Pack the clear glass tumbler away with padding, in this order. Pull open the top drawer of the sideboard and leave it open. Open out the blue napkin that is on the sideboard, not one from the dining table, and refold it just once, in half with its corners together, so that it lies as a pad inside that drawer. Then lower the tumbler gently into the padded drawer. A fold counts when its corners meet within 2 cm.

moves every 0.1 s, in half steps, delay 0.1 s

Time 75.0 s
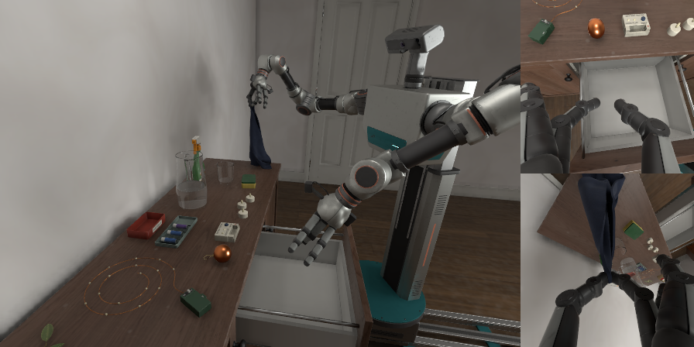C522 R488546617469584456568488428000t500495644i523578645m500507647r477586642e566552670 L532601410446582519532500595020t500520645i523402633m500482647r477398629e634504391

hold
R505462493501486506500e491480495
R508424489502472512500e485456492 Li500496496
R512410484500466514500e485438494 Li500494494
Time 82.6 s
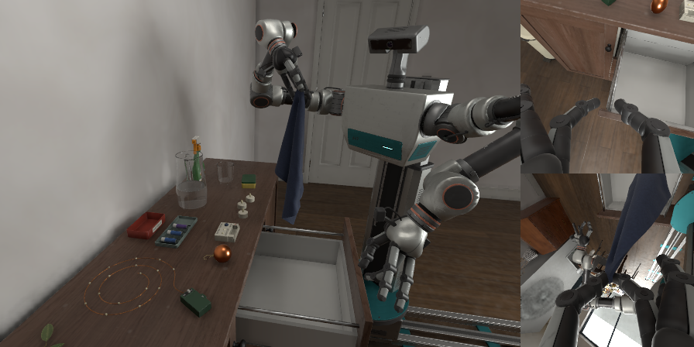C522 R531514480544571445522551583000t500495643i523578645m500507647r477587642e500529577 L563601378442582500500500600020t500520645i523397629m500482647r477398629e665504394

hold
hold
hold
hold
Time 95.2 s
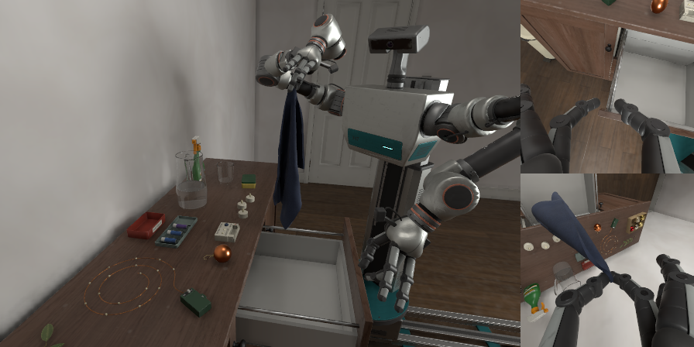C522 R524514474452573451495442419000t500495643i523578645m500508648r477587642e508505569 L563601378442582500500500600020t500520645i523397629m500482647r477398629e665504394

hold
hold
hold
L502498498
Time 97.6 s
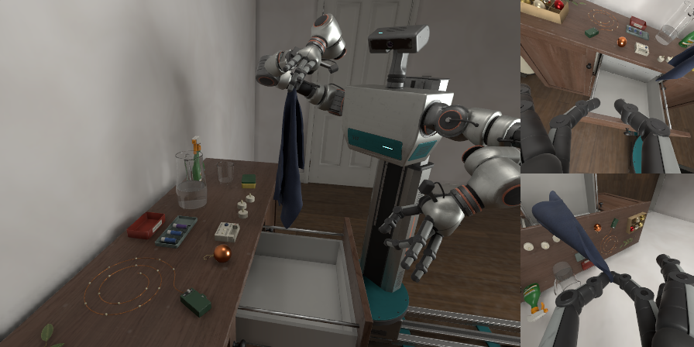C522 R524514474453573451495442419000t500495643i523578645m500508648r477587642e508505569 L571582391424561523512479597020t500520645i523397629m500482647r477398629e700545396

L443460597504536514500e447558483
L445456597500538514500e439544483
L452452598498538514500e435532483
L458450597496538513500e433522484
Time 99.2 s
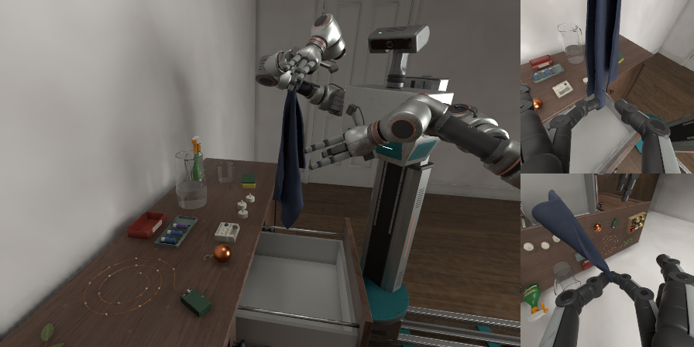C522 R524514474453573451495442419000t500495643i523578645m500508648r477587642e508505569 L552556447447553566578500563020t500520645i523397629m500482647r477398629e661554388

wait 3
L500498500
hold
hold
L484518518500504500500
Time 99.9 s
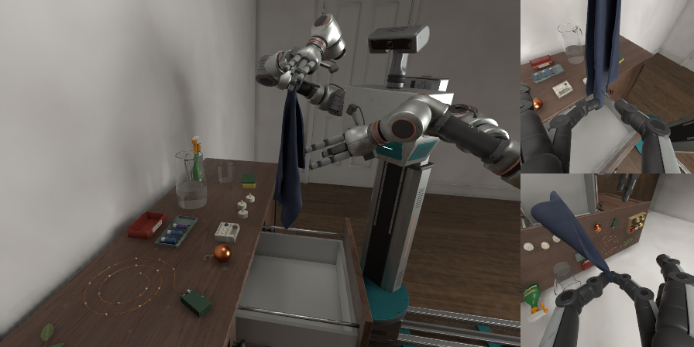C522 R524514474453573451495442419000t500495643i523578645m500508648r477587642e508505569 L552555447447553566578500563020t500520645i523397629m500482647r477398629e661554388

L471534535500508500500
R498500500 L465542539500510500500
L465542537498508500500
L467540539498508500500
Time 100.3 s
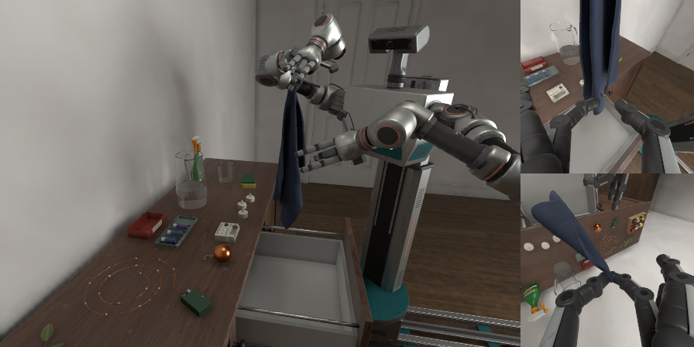C522 R524514474453573451495442419000t500495643i523578645m500508648r477587642e508505569 L547561452450553569581500559020t500520645i523397629m500482647r477398629e654558389

L471536537500508500500
L481522521
L493508507
hold
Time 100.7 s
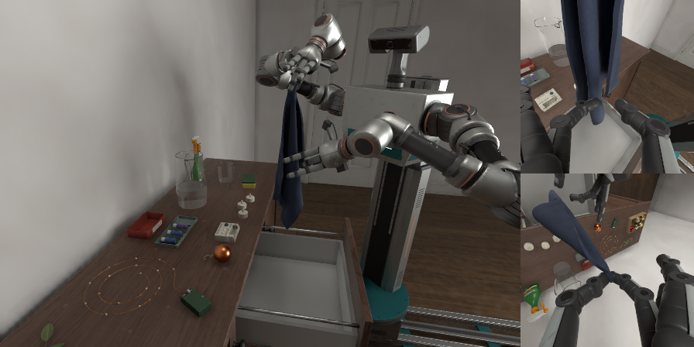C522 R524514474453573451495442419000t500495643i523578645m500508648r477587642e508505569 L541569459454553571584500555020t500520645i523397629m500482647r477398629e646563391

hold
hold
hold
hold
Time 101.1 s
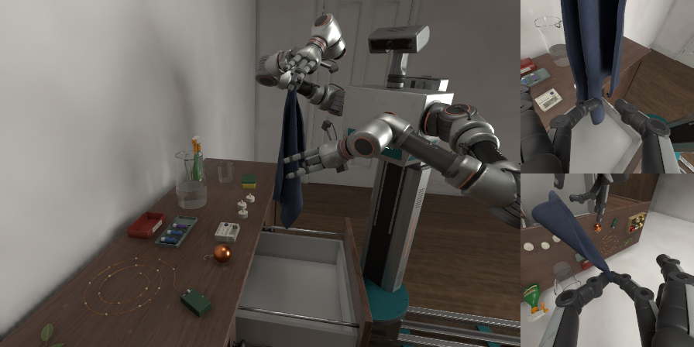C522 R524514474453573451495442419000t500495643i523578645m500508648r477587642e508505569 L541569460453553571584500555020t500520645i523397629m500482647r477398629e646563391

hold
hold
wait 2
L496504511
L491508520
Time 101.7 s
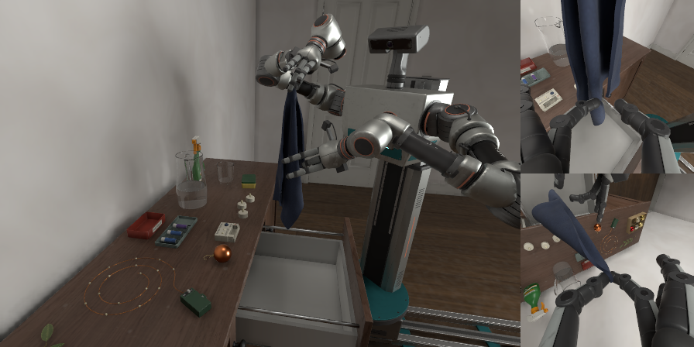C522 R524514474453573451495442419000t500495643i523578645m500508648r477587642e508505569 L541569460453553571584500555020t500520645i523397629m500482647r477398629e645563392

L489508524500502500500e482500503
L490508526
L489508524
L491506522
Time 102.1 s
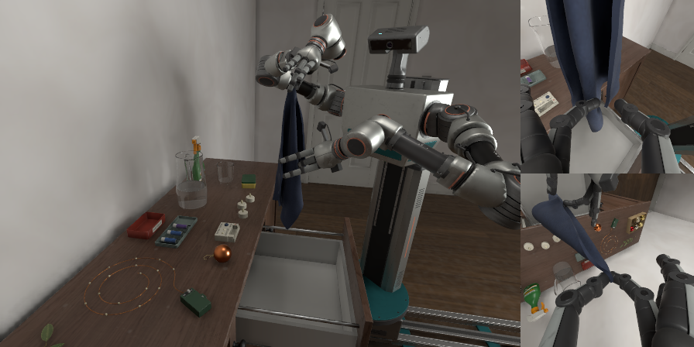C522 R524514474453573451495442419000t500495643i523578645m500508648r477587642e508505569 L538571466454553571584500554020t500520645i523397629m500482647r477398629e641564392

L494504515
hold
hold
hold
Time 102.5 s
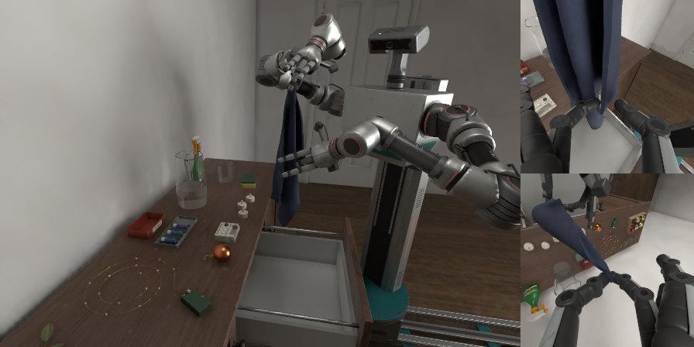C522 R524514474453573451495442419000t500495643i523578645m500508648r477587642e508505569 L537571468454553571584500554020t500520645i523397629m500482647r477398629e640565393

hold
hold
hold
hold
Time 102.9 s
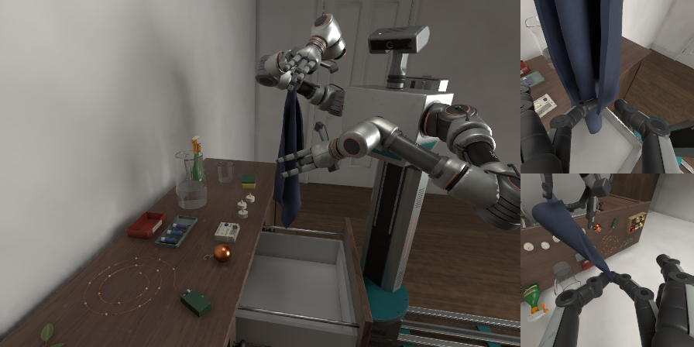C522 R524514474453573451495442419000t500495643i523578645m500508648r477587642e508505569 L537571468454553571584500554020t500520645i523397629m500482647r477398629e640565393

hold
hold
hold
hold
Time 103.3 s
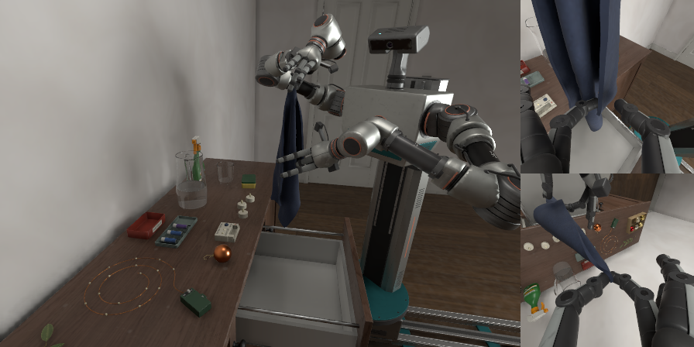C522 R524514474453573451495442419000t500495643i523578645m500508648r477587642e508505569 L537571468454553571584500554020t500520645i523397629m500482647r477398629e640565393

hold
hold
hold
hold
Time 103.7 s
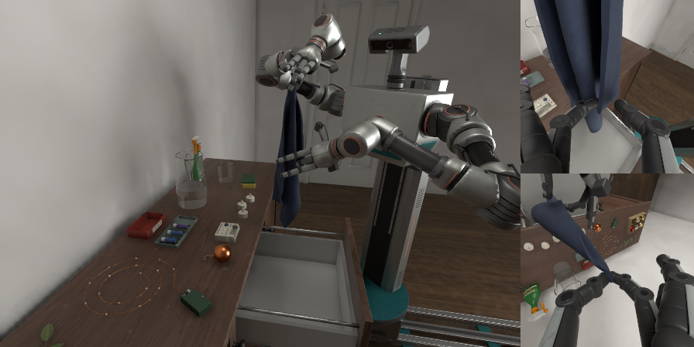C522 R524514474453573451495442419000t500495643i523578645m500508648r477587642e508505569 L537571467454553571584500554020t500520645i523397629m500482647r477398629e640565393

hold
hold
hold
hold
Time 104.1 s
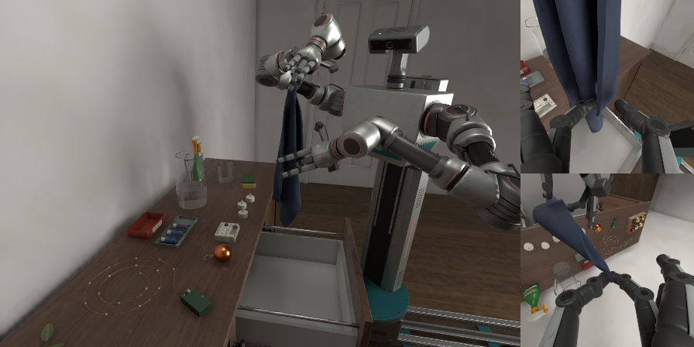C522 R524514474453573451495442419000t500495643i523578645m500508648r477587642e508505569 L537571468454553571584500554020t500520645i523397629m500482647r477398629e640565393

hold
hold
hold
Lt500495500m500504500
Lm500505500
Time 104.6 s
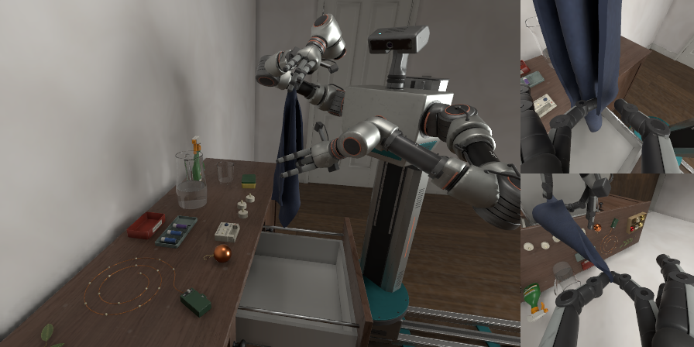C522 R524514474453573451495442419000t500495643i523578645m500508648r477587642e508505569 L537571468454553571584500554019t500519645i523397629m500482647r477398629e640565393

Lt500495500m500505500
Lt500495500m500505500
Lt500495500m500505500
Lt500495500m500505500
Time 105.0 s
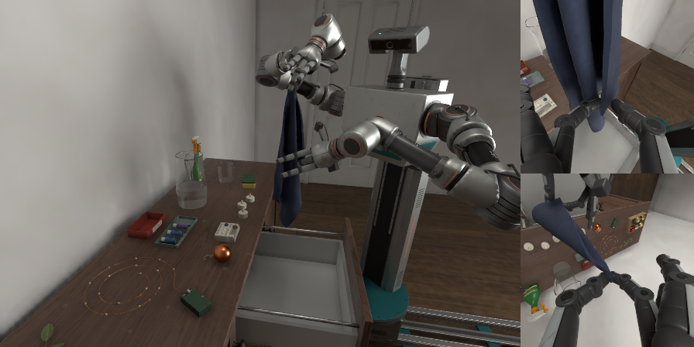C522 R524514474453573451495442419000t500495643i523578645m500508648r477587642e508505569 L537571468454553571584500554008t500514645i523397629m500488647r477398629e640565393

Lt500495500m500505500
Lt500494500m500506500
Lt500493499m500507499
Lt500497499m500504499
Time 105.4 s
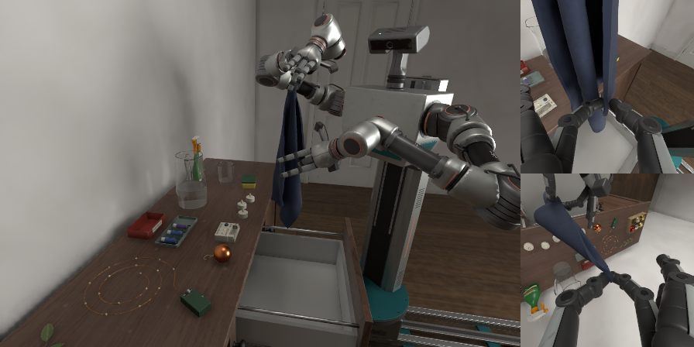C522 R524514474453573451495442419000t500495643i523578645m500508648r477587642e508505569 L537571468454553571584500554004t500512646i523397629m500490648r477398629e640565393

Lt500486494i500503502m500520491r500502502
Lt500475486i500506505m500537477r500505504
Lt500465477i500506505m500548461r500506505
Li500506505r500506505
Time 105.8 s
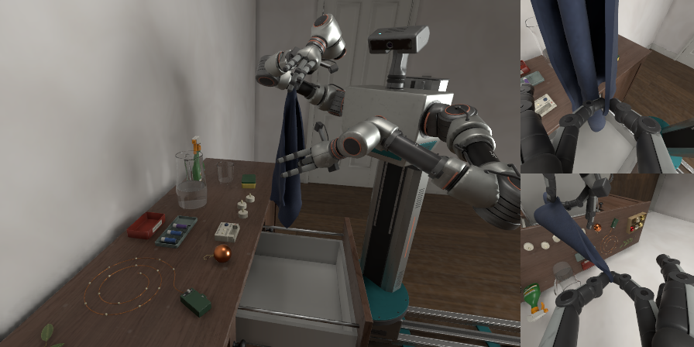C522 R524514474453573451495442419000t500495643i523578645m500508648r477587642e508505569 L537571468454553571584500554001t500510646i523402632m500491648r477402632e640565393

Li500506505m500547462r500506505
Li500507505m500546463r500507505
Li500507504r500507505
Li500507504r500507504
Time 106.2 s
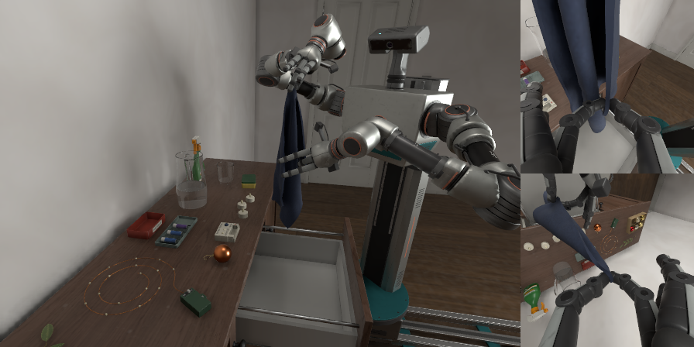C522 R524514474453573451495442419000t500495643i523578645m500508648r477587642e508505569 L537571468454553571584500554001t500510646i523409638m500491647r477409638e640565393

Li500507504r500507504
Li500507504r500507504
Li500507504r500507504
Li500507503r500506503
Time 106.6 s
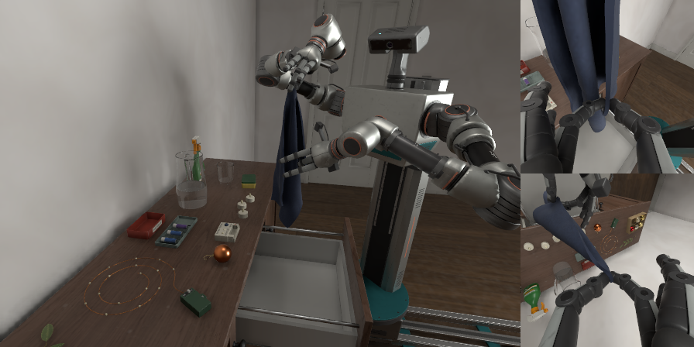C522 R524514474453573451495442419000t500495643i523578645m500508648r477587642e508505569 L537571468454553571584500554001t500510646i523417643m500491647r477417643e640565393

hold
hold
Li500501501r500502501
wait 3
R500512500495514497500e505484505 L491500483492500503500
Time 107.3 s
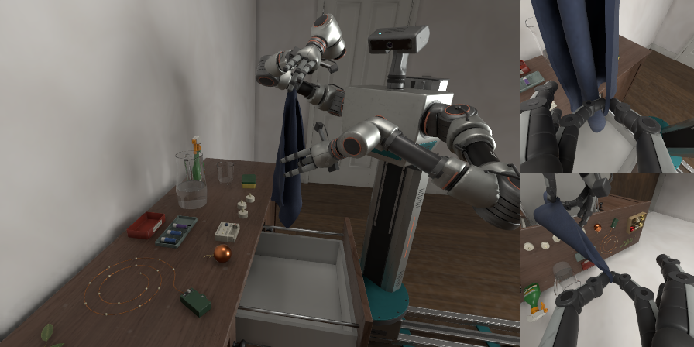C522 R524514474453573451495442419000t500495643i523578645m500508648r477587642e508505569 L537571468454553571584500554001t500510646i523422645m500491647r477422645e640565393

R498522500491528493500e509474507 L485498468487500506500
R498526500489532492500e508482499 L483496464485502508500
R500526500489532492500e509482495 L482498462483502509500
R500526500491532493500e513476494 L480498462483502507500
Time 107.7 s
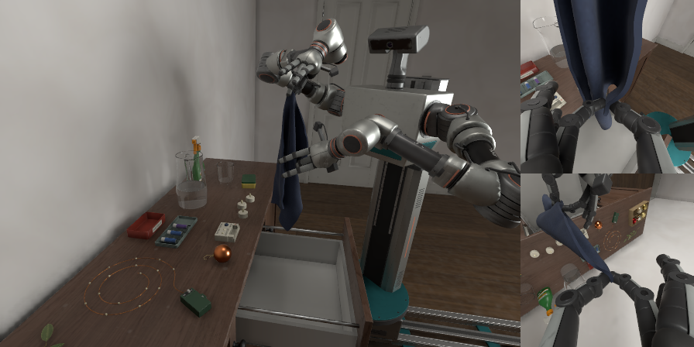C522 R523518474448572455480438424000t500495643i523578645m500508648r477587642e509502569 L535571462452557567584508553001t500510646i523422645m500491647r477422645e639563393

R500526500491532493500e513482490 L482496462483500507500
R498526500489532492500e513482490 L483496464483500507500
R498526500489532492500e515478490 L483496464483502507500
R498526500491532491500e514482486 L481498464483502509500
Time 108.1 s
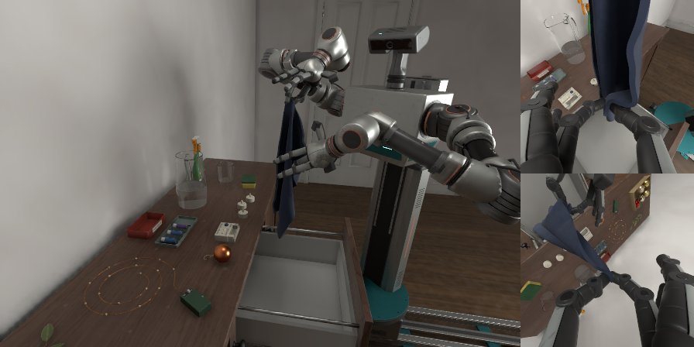C522 R523524475441572464457434439000t500495643i523578645m500508648r477587642e512496567 L530570452449563559584520550001t500510646i523422645m500491647r477422645e637560392

R498526500491532491500e516482484 L483498464483500509500
R498526498489532494500e518478485 L482496462483500507500
R500526500489532494500e514488482 L482496462483502507500
R498526500491532493500e509498478 L483498464483502509500
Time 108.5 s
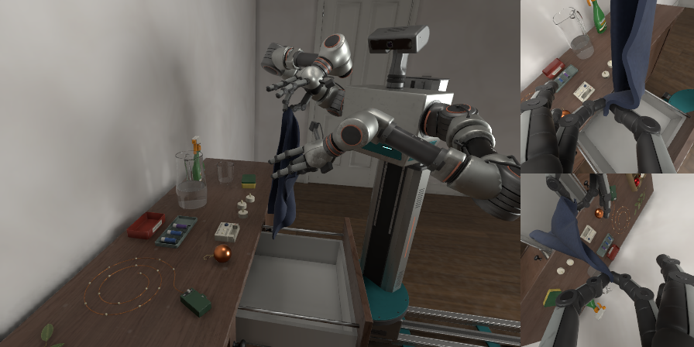C522 R522530475438573473440433457000t500495643i523578645m500508648r477587642e516493564 L526570444447567551583531546001t500510646i523422645m500491647r477422645e636558392

R498526498491532491500e514490482 L481498464483500509500
R498528498491532491500e518482485 L481498464483500507500
R498530500491532493500e512492484 L483498464483502507500
R498540500491532493500e503508479 L483504464480504505500
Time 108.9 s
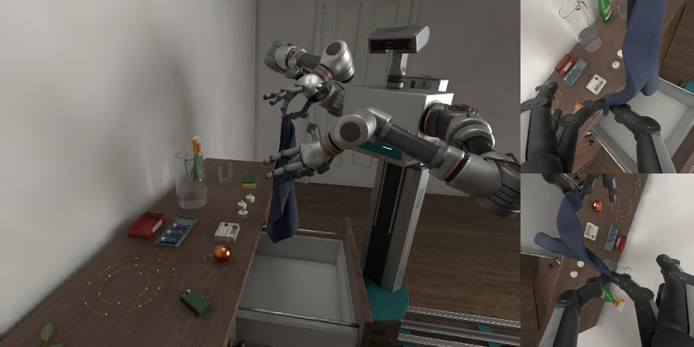C522 R522536475437575482429434475000t500495643i523578645m500508648r477587642e518491561 L522570437444570544582540542001t500510646i523422645m500491647r477422645e635557392

R496552499491530491500e497520476 L481510464476506503500
R495566497492528489500 L477516467474508500500t500467478
R493578497494528489500 L477520469471510498500
R493582497497526490500 L479522467469510498500
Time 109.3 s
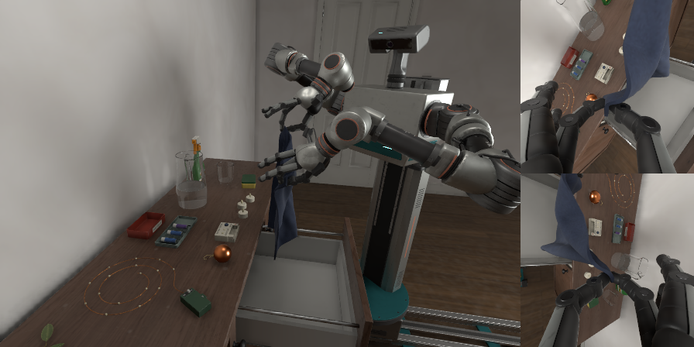C522 R521547475439579492421438497000t500495643i523578645m500508648r477587642e518495556 L518572429444575535583548530001t500510646i523422645m500491647r477422645e631555393

R495584497497526490500 L479522467467510499500
R495584497494526489500e491546477 L479524469467512497500
R493584497494526489500e491544481 L479524469469512496500
R492584499495526491500e491548481 L479522469469510496500
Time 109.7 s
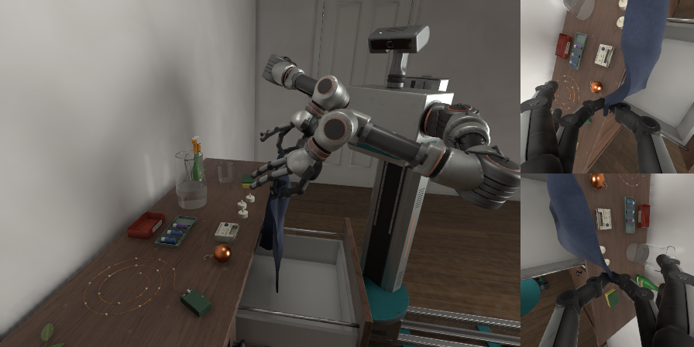C522 R520568474445584502418446517000t500495643i523578645m500508648r477587642e515507549 L513578421448583520586551509001t500510646i523422645m500491647r477422645e624552395

R494580499495526491500e491548483 L480522473471510498500
R498550498497516494500 L487514482482506499500
L497504492492502499500
L502498500
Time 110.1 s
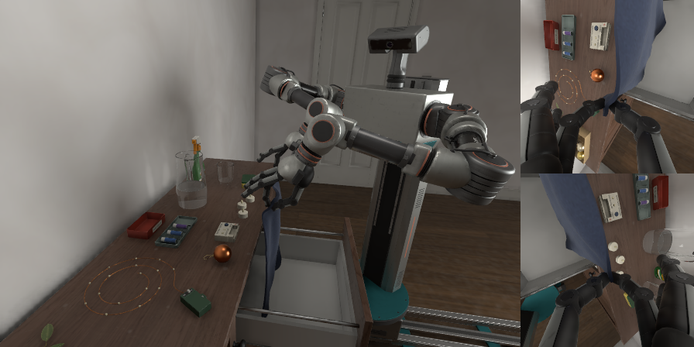C522 R519581474451587508419451531000t500495643i523578645m500508648r477587642e514514546 L510582415451587508587550495001t500510646i523422645m500491647r477422645e621552397

hold
hold
hold
R498500500
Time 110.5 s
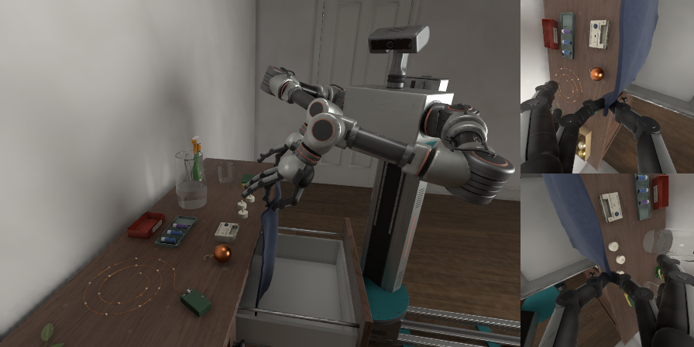C522 R519581474450587508419451531000t500495643i523578645m500508648r477587642e514514547 L510581415451587508587550495001t500510646i523422645m500491647r477422645e621551397

R498500502 L500502502
hold
hold
hold
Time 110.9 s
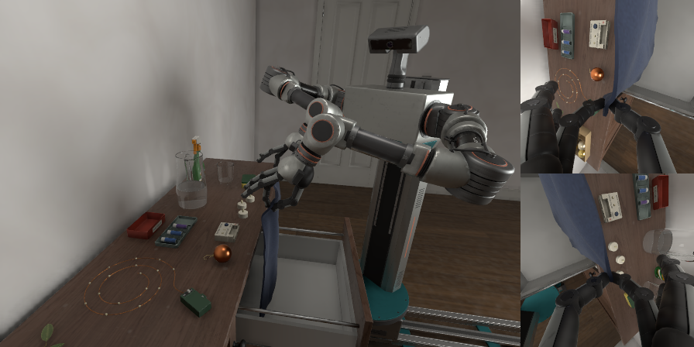C522 R519581474450587507419451531000t500495643i523578645m500508648r477587642e514514547 L510582416451587508587550495001t500510646i523422645m500491647r477422645e621552397

hold
hold
hold
hold
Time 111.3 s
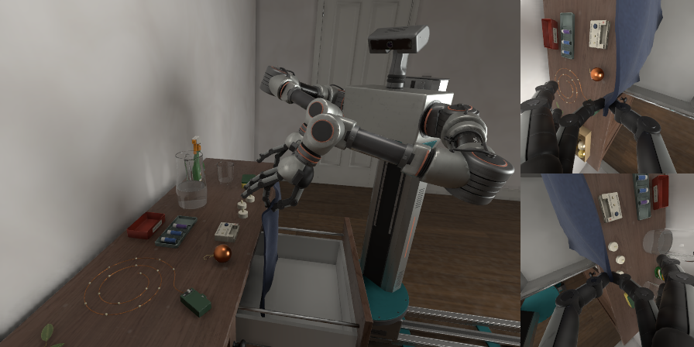C522 R519581474450587508419451531000t500495643i523578645m500508648r477587642e514514547 L510582416451587508587550495001t500510646i523422645m500491647r477422645e621552397

hold
hold
hold
hold
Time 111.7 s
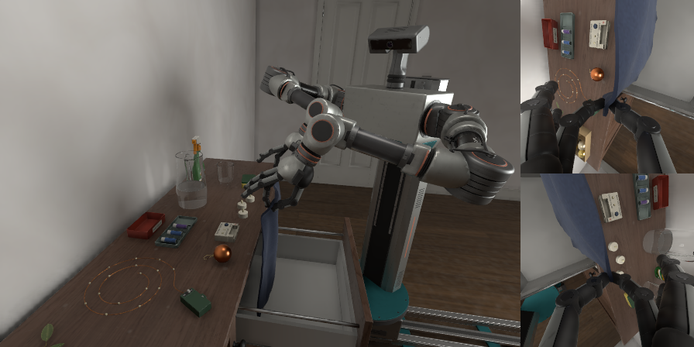C522 R519581474450587508419451531000t500495643i523578645m500508648r477587642e514514547 L510582416451587508587550495001t500510646i523422645m500491647r477422645e621552397

hold
hold
hold
hold
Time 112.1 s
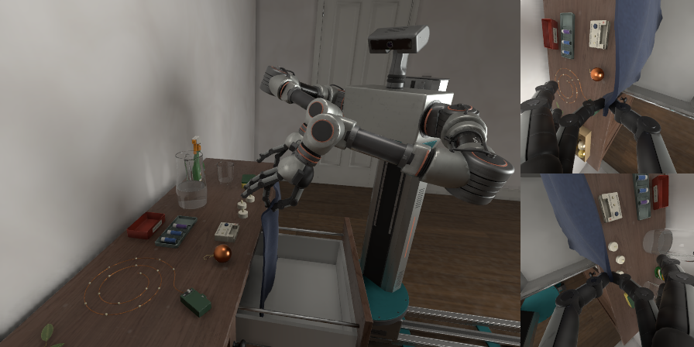C522 R519581474450587508419451531000t500495643i523578645m500508648r477587642e514514547 L510582416451587508587550495001t500510646i523422645m500491647r477422645e621552397

R498528500 L496526501
R500554498500500498500 L496552501
R510560497499500496500 L508556497500500498500
R523550495499500494500 L525548494499500494500
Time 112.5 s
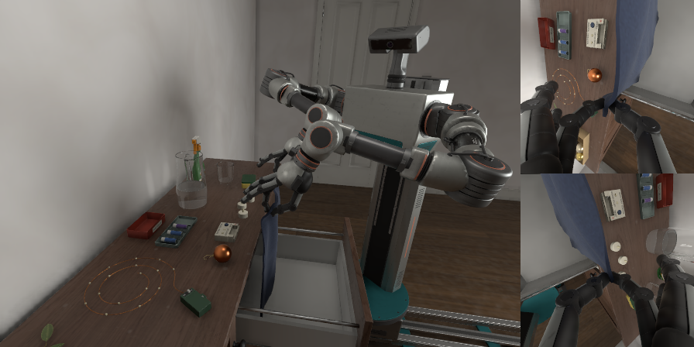C522 R519587474451587508418451531000t500495643i523578645m500508648r477587642e513518546 L509587416451587508587550495001t500510646i523422645m500491647r477422645e621554397

R542540494499500490500 L542540494499500490500
R551536492498500488500 L549536493498500488500
R549540491498500488500 L549540493498500488500
R543546492498502486500e506528483 L545546491498500488500
